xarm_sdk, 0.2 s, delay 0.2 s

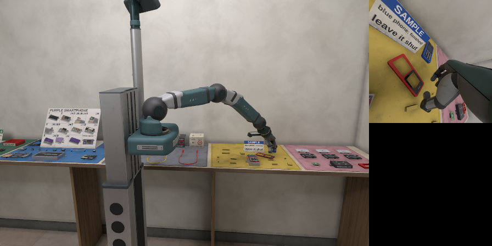R 702 414 889, 26 -17 -95, 57 82 0, 20, tips 16 23 110, 17 71 109, 6 44 73. Base. Camera 304 -1067 1405, -10 97 -22, 100 10 -1
arm.set_servo_cartesian([702.3, 414.0, 889.3, 179.8, 18.2, 145.4])
arm.set_gripper_position(174)
arm.move_thumb(15.7, 22.6, 109.6)
arm.move_index(16.6, 70.9, 109.5)
arm.move_middle(6.1, 43.6, 72.8)
base.move(0.0, 0.0, 0.0)

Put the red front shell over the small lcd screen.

arm.set_servo_cartesian([703.5, 410.4, 889.7, 180.7, 15.6, 142.8])
arm.set_gripper_position(278)
arm.move_thumb(15.7, 14.6, 108.6)
arm.move_index(15.6, 78.9, 109.5)
arm.move_middle(6.2, 43.6, 74.1)
